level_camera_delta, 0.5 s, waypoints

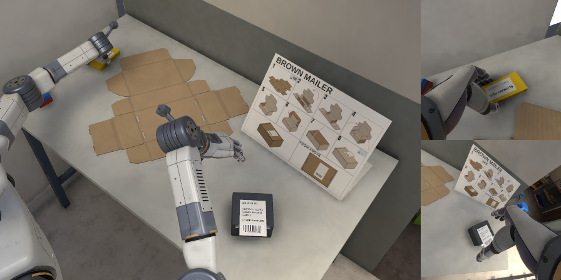R 13 926 657, 0 100 0, 83 0 55, 96, tips 15 -12 123, 21 106 124, 4 106 125, -13 107 122, -28 104 102. L -432 1199 1351, 18 94 29, 86 0 -51, 53, tips 15 -12 125, 21 -81 126, 4 -80 125, -12 -82 121, -27 -80 109. Base. Camera 1219, 0 79 62, 100 0 0

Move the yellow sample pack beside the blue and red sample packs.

R500500500 L500501500500500500482t501477496i500511498m500506498r499506501l500504500 B500500500
